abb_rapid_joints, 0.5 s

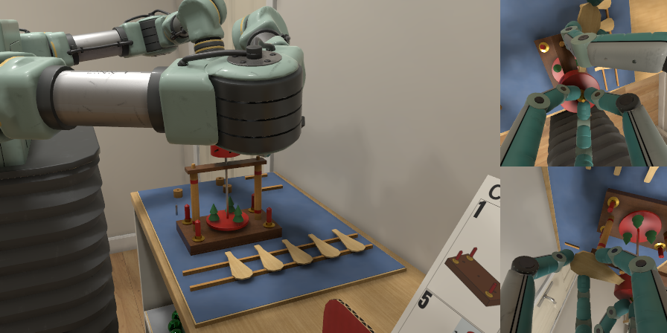R joints 89 38 -78 108 -121 86 68, 540 -73 217, 29 41 -87, -91 39 -13, 33, tips 0 -23 146, 22 13 146, -22 13 146. L joints 96 19 -80 106 -116 100 -17, 456 -33 235, 8 -28 -96, 25 -92 29, 8, tips 0 10 146, 11 -7 146, -12 -7 146. Torso joints 365. Base. Camera 179 -814 447, 37 87 -32, 92 -39 0
T_ROB_R: MoveAbsJ [89.2,37.6,-78.2,108.3,-120.8,85.5,67.6], vmax, fine, tool0;
T_ROB_R: g_MoveTo 33.0;
T_ROB_R: Set_thumb [0.0,-22.8,146.2];
T_ROB_R: Set_index [22.2,12.8,145.9];
T_ROB_R: Set_middle [-21.7,12.7,146.1];
T_ROB_L: MoveAbsJ [96.2,18.9,-80.3,105.8,-116.1,99.7,-17.3], vmax, fine, tool0;
T_ROB_L: g_MoveTo 8.2;
T_ROB_L: Set_thumb [0.0,9.6,145.9];
T_ROB_L: Set_index [11.3,-6.5,146.2];
T_ROB_L: Set_middle [-11.9,-6.6,146.0];
Set_torso [364.8];
Set_base [0.0,0.0,0.0];

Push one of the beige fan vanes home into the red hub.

T_ROB_R: MoveAbsJ [89.2,37.2,-78.2,107.2,-119.7,85.3,65.6], vmax, fine, tool0;
T_ROB_R: g_MoveTo 17.6;
T_ROB_R: Set_thumb [0.0,-18.7,144.8];
T_ROB_R: Set_index [8.4,9.5,140.4];
T_ROB_R: Set_middle [-8.5,10.6,141.8];
T_ROB_L: MoveAbsJ [96.2,18.9,-80.3,105.7,-116.1,99.7,-17.3], vmax, fine, tool0;
T_ROB_L: g_MoveTo 0.0;
T_ROB_L: Set_thumb [0.0,8.6,144.9];
T_ROB_L: Set_index [5.5,-3.2,143.3];
T_ROB_L: Set_middle [-5.2,-7.0,143.2];
Set_base [0.0,-0.2,0.0];
